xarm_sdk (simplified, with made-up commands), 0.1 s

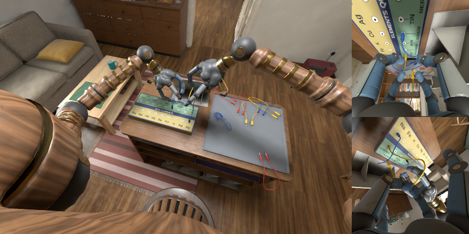R 644 111 274, -1 57 -82, 0 82 57, 0, tips 0 -7 163, 116 0 177, 0 8 163, -127 0 173. L 670 202 153, 0 -57 -82, 71 58 -40, 49, tips 0 34 179, 34 0 179, 0 -34 179, -34 0 178. Base. Camera 105 25 811, 52 17 -83, 31 -95 0
right.set_servo_cartesian([644.4, 111.4, 274.0, 145.4, -0.3, -179.9])
right.set_gripper_position(0)
right.move_thumb(0.0, -6.8, 163.2)
right.move_index(115.9, 0.0, 176.7)
right.move_middle(0.0, 7.6, 163.2)
right.move_ring(-126.8, -0.1, 172.5)
left.set_servo_cartesian([670.0, 202.4, 153.2, -153.8, 24.0, 140.9])
left.set_gripper_position(213)
left.move_thumb(0.0, 34.5, 179.1)
left.move_index(34.3, -0.1, 178.6)
left.move_middle(0.5, -34.1, 178.7)
left.move_ring(-34.1, -0.1, 178.5)
base.move(0.0, 0.0, 0.0)

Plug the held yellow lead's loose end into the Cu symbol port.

right.set_servo_cartesian([640.4, 141.5, 276.1, 145.1, 0.0, -179.9])
right.move_thumb(0.0, -0.6, 158.2)
right.move_index(115.7, 0.0, 176.8)
right.move_middle(0.1, -2.0, 156.3)
right.move_ring(-129.2, -0.1, 171.1)
left.set_servo_cartesian([671.8, 207.2, 152.7, -150.3, 26.8, 142.4])
left.set_gripper_position(215)
left.move_index(34.7, -0.1, 178.8)
left.move_middle(0.4, -34.5, 178.8)
left.move_ring(-34.5, -0.1, 178.6)
base.move(0.1, -0.2, 0.0)
